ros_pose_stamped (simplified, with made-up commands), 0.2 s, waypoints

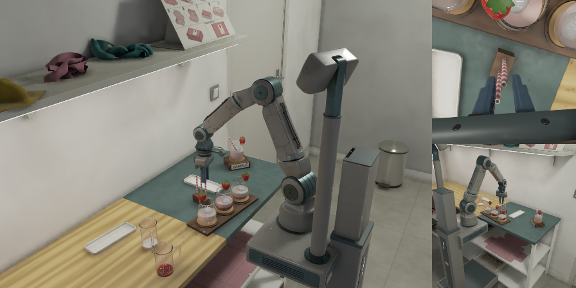R 504 -6 140, 0 0 -100, -24 97 0, 22. Base. Camera -399 1248 1015, 51 -76 -42, -84 -55 -2
pose: {position: {x: 0.5044, y: -0.0063, z: 0.1404}, orientation: {x: -0.120, y: 0.993, z: -0.001, w: 0.001}}
gripper: {position: 0.0215}
base: {forward: 0.0000, left: 0.0000, turn_left: 0.000}

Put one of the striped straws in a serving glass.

pose: {position: {x: 0.5044, y: -0.0062, z: 0.1243}, orientation: {x: -0.120, y: 0.993, z: -0.001, w: 0.002}}
